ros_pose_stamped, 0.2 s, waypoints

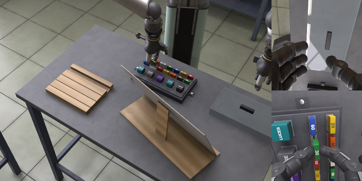R 385 -154 938, -7 2 -100, -88 46 7, 2, tips 0 -11 143, 23 78 145, 0 9 145, -23 79 144. L 587 278 1055, -6 3 -100, 89 -45 -7, 29, tips 0 24 145, 23 -23 147, 0 -23 147, -23 -23 147. Base. Camera 1553 -99 2075, -65 -8 -76, -11 99 -1
right_pose: {position: {x: 0.3850, y: -0.1539, z: 0.9377}, orientation: {x: 0.517, y: -0.855, z: -0.028, w: 0.024}}
right_gripper: {position: 0.0020}
right_thumb: {thumb_x: 0.0000, thumb_y: -0.0107, thumb_z: 0.1434}
right_index: {index_x: 0.0230, index_y: 0.0778, index_z: 0.1454}
right_middle: {middle_x: 0.0000, middle_y: 0.0089, middle_z: 0.1454}
right_ring: {ring_x: -0.0230, ring_y: 0.0786, ring_z: 0.1445}
left_pose: {position: {x: 0.5873, y: 0.2780, z: 1.0554}, orientation: {x: -0.851, y: -0.523, z: 0.018, w: 0.030}}
left_gripper: {position: 0.0295}
left_thumb: {thumb_x: 0.0000, thumb_y: 0.0242, thumb_z: 0.1448}
left_index: {index_x: 0.0230, index_y: -0.0229, index_z: 0.1469}
left_middle: {middle_x: 0.0000, middle_y: -0.0229, middle_z: 0.1469}
left_ring: {ring_x: -0.0230, ring_y: -0.0229, ring_z: 0.1469}
base: {forward: 0.0000, left: 0.0000, turn_left: 0.000}

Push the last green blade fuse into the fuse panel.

right_pose: {position: {x: 0.3862, y: -0.1547, z: 0.9370}, orientation: {x: 0.516, y: -0.855, z: -0.029, w: 0.024}}
right_gripper: {position: 0.0000}
right_thumb: {thumb_x: 0.0000, thumb_y: 0.0137, thumb_z: 0.1288}
right_index: {index_x: 0.0230, index_y: 0.0777, index_z: 0.1454}
right_middle: {middle_x: 0.0000, middle_y: -0.0280, middle_z: 0.1200}
right_ring: {ring_x: -0.0230, ring_y: 0.0780, ring_z: 0.1447}
left_pose: {position: {x: 0.5874, y: 0.2778, z: 1.0553}, orientation: {x: -0.851, y: -0.523, z: 0.018, w: 0.030}}
left_gripper: {position: 0.0298}
left_thumb: {thumb_x: 0.0000, thumb_y: 0.0246, thumb_z: 0.1449}
left_index: {index_x: 0.0230, index_y: -0.0233, index_z: 0.1470}
left_middle: {middle_x: 0.0000, middle_y: -0.0233, middle_z: 0.1470}
left_ring: {ring_x: -0.0230, ring_y: -0.0233, ring_z: 0.1470}
base: {forward: 0.0001, left: 0.0000, turn_left: 0.000}
